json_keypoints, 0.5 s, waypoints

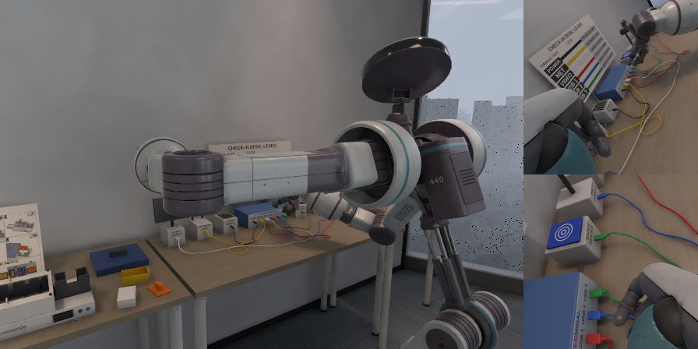R 869 -124 906, 76 32 -56, -5 -83 -55, 24, tips 24 27 133, 25 88 135, 9 55 93. L 595 492 1086, 14 -10 -98, -60 78 -17, 9, tips 24 -38 133, 26 -80 135, 9 -54 93. Base. Camera -509 935 1425, 81 -56 -18, -57 -82 0
{"right": {"points": [778.1, -163.2, 973.2, 870.4, -106.1, 917.6, 868.1, -142.8, 893.4], "thumb": [23.7, 27.1, 133.4], "index": [24.9, 88.5, 135.4], "middle": [8.6, 54.5, 93.0]}, "left": {"points": [577.7, 504.5, 1204.1, 586.1, 503.6, 1083.5, 603.6, 480.9, 1088.4], "thumb": [24.3, -37.6, 133.3], "index": [26.2, -79.6, 135.2], "middle": [8.8, -54.4, 92.8]}, "base": [0.0, 0.0, 0.000]}

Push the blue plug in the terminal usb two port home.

{"right": {"points": [804.5, -105.8, 985.1, 880.3, -92.3, 891.6, 877.2, -125.1, 890.1], "thumb": [23.8, 33.4, 132.9], "index": [25.5, 79.0, 135.4], "middle": [8.6, 54.4, 93.5]}, "left": {"points": [577.8, 504.8, 1204.3, 586.3, 503.8, 1083.8, 603.8, 481.1, 1088.7], "thumb": [24.4, -37.0, 133.5], "index": [25.7, -80.0, 135.0], "middle": [8.8, -54.4, 92.9]}, "base": [0.0, 0.1, 0.000]}
